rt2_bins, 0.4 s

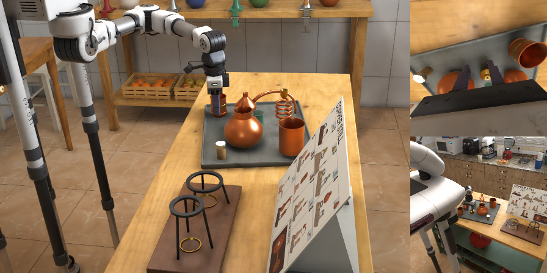R 606 172 908, 0 1 -100, -32 95 1, 40. Base. Camera 1115 -1192 1592, -33 81 -48, 94 34 -6

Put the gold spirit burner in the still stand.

0 144 137 134 127 126 181 162 128 128 128
